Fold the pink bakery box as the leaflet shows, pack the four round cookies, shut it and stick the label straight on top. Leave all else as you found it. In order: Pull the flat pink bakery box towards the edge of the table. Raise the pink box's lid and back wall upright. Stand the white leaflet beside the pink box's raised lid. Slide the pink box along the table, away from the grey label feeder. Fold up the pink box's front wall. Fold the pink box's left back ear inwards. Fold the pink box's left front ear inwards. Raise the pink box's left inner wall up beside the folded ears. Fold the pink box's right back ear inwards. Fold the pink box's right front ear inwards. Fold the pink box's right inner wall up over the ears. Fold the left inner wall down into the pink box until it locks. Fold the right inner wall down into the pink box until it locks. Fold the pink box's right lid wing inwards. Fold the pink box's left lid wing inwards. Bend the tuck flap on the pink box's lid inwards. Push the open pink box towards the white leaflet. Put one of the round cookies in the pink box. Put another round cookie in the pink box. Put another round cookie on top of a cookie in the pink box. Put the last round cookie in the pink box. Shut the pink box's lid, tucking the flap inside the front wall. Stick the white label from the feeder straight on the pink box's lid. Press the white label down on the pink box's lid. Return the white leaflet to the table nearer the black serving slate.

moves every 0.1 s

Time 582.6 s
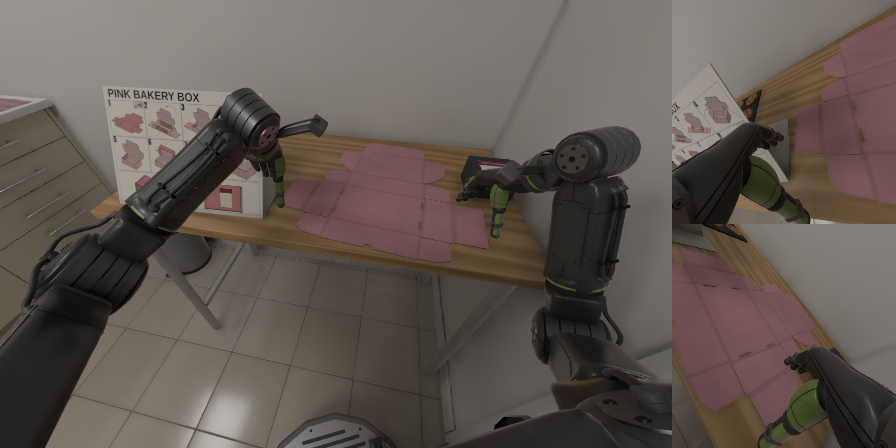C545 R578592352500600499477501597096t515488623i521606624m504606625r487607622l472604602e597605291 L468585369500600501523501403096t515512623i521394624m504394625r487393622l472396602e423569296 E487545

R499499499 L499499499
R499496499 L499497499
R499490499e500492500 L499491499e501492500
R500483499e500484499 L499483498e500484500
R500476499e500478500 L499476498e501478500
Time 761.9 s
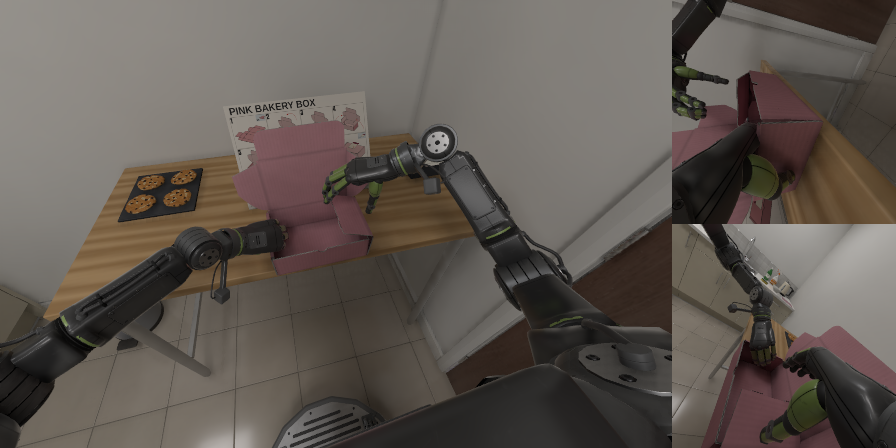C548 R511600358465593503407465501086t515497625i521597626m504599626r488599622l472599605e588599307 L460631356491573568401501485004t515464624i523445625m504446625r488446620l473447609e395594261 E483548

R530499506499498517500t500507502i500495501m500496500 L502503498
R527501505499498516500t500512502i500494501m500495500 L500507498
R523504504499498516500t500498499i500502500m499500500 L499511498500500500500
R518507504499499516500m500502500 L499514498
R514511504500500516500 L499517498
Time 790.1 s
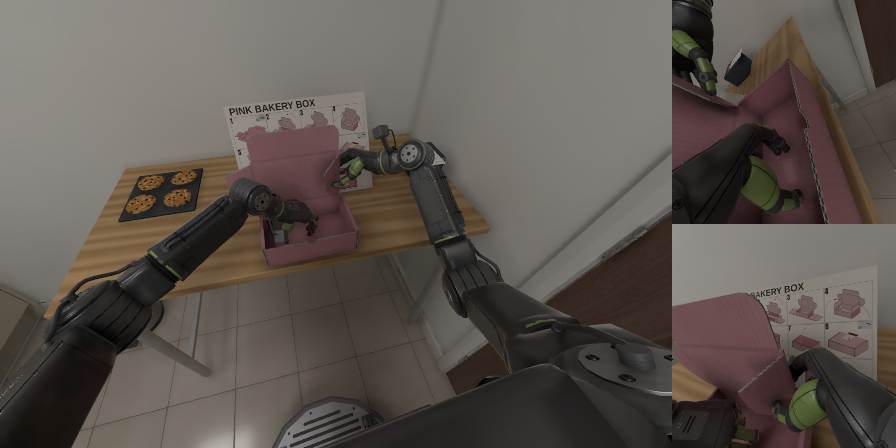C548 R499605387426564481472495596018t514530623i523562624m506563623r490540564l479539558e566608308 L475634365486598511417494445057t515490625i523421626m506416625r490460566l479461559e420588285 E483548

R495499497t502509498i499492498m500494498r500500497l501500497 Li502482499
R495499497t501507499m500494499r500500497 Li502481499
R496499496i500493499m500494499r500500497l500500498 Li501481499
R496499497t501507499i500494499r500500497l500500498 Li501480499
R495499497500500501500t502507498i500494499m500494499l500500498 Li501480498
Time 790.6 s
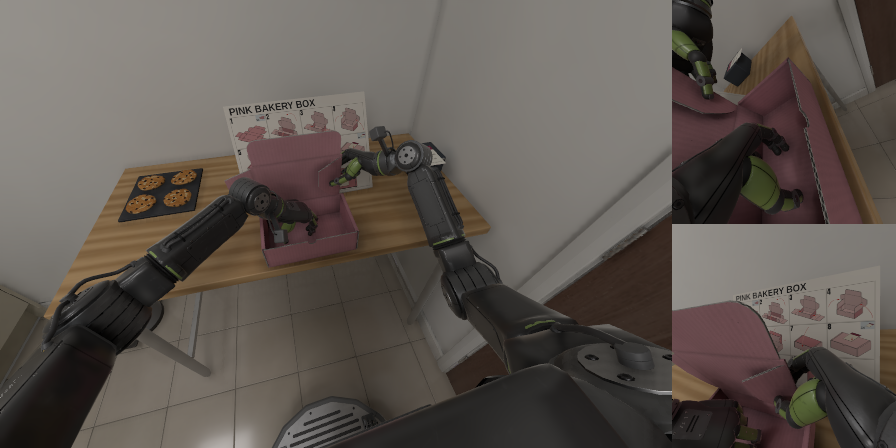C548 R498604386426564482472495596007t513535622i523556624m506558623r491540559l479539554e565608308 L475634364486598511417494445058t515490625i524418625m506416625r490460566l479461559e420588285 E483548

Rt502508498i499494499m500494499r499501498l500501498
R497499498500500500500i499494499 Li502482498
Rm499494499l500501499 Li502485499
Rt502508498i499494498m499494498r500501499l500501499 Li502488499
Rt502509498i499494498 Li502490500
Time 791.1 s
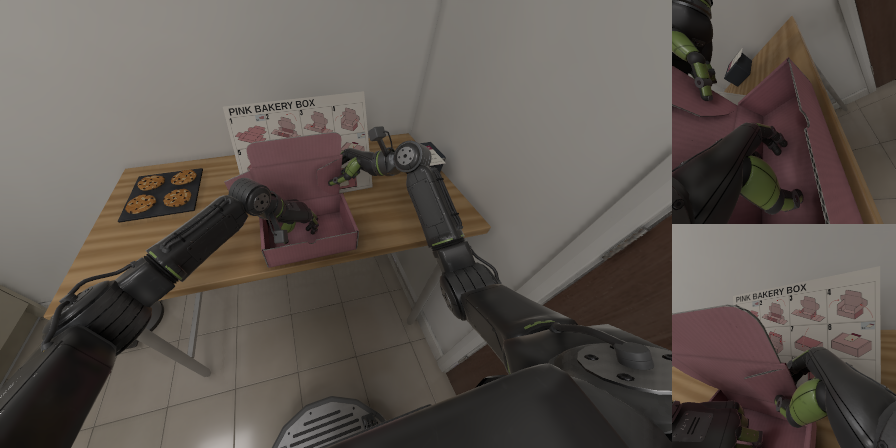C548 R497604386425564483473495596003t513536622i523554624m506555624r490541557l478541552e565609308 L475634365486598512417495444063t515490625i524409625m506416625r490460566l479461559e420589284 E483548

Ri499494498m500494498r500501499l500501499 Li502493500
Rr500501499 Li501496500
Li501498500
Rr500501499 Li501500500
R497500497 Li501503500
Li501504500
Li500506501
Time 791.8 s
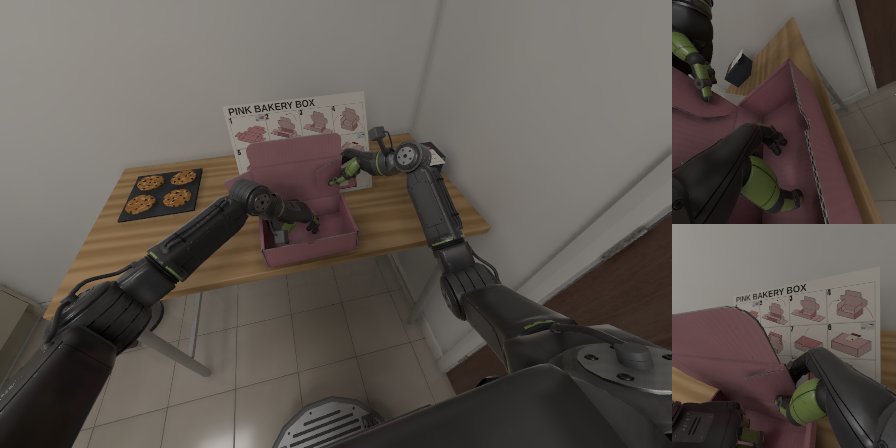C548 R497604386425564483473495596003t513536623i523553624m506555624r490543556l478542551e565609307 L475634365486598512417495444064t515490625i524407625m506416625r490460566l479461559e419589284 E483548

Li500507501
Li500509501
Li500510501
Li500511501
Li500512501
Li500512500
